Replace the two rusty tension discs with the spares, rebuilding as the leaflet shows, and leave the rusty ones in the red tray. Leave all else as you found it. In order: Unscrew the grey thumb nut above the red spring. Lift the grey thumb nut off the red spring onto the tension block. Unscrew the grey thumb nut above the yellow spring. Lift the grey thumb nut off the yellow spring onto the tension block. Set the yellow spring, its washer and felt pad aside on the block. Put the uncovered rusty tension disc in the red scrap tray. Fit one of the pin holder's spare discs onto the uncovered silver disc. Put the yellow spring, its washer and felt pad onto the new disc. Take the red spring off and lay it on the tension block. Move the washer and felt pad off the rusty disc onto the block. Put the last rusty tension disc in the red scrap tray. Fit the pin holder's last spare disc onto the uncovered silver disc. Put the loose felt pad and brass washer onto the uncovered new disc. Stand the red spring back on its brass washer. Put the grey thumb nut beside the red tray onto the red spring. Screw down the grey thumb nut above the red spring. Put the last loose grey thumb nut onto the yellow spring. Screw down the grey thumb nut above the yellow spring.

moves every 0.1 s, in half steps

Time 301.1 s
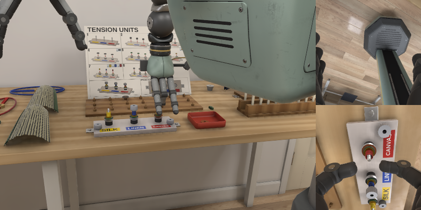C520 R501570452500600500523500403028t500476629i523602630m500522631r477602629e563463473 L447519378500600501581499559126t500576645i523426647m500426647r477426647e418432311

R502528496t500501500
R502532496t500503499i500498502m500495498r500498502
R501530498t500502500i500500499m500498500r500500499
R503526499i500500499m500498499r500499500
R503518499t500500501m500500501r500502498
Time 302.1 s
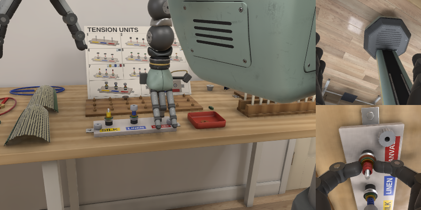C520 R501580451500600500523500403014t500482629i523599633m500514631r477599633e561470473 L447519378500600501581499559126t500576645i523426647m500426647r477426647e418432311

Rt500500499i500504497m500498499
Rt500502498i500501499m500495497r500501499
Ri500497502m500495496r500497502
Rt500504498i500494505m500494497r500496503
Ri500494505r500496503
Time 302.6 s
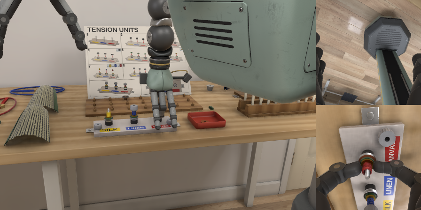C520 R501580451500600500523500403013t500482629i523597634m500514631r477592638e561470473 L447519378500600501581499559126t500576645i523426647m500426647r477426647e418432311

Ri500494505
Ri500496503
hold
Rr500501499
hold
R503498499
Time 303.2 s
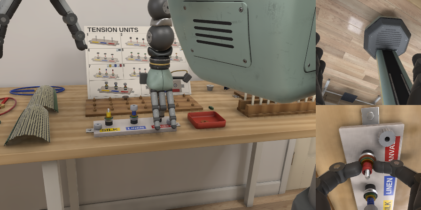C520 R501580451500600500523500403013t500482629i523592638m500514631r477588641e561469473 L447519378500600501581499559126t500576645i523426647m500426647r477426647e418432311

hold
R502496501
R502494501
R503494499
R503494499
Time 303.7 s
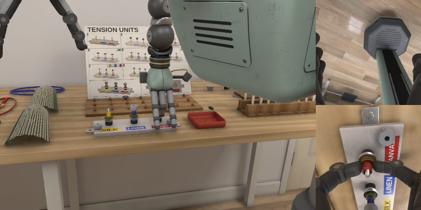C520 R501579451500600500523500403013t500482629i523592638m500514631r477587641e561469473 L447519378500600501581499559126t500576645i523426647m500426647r477426647e418432311

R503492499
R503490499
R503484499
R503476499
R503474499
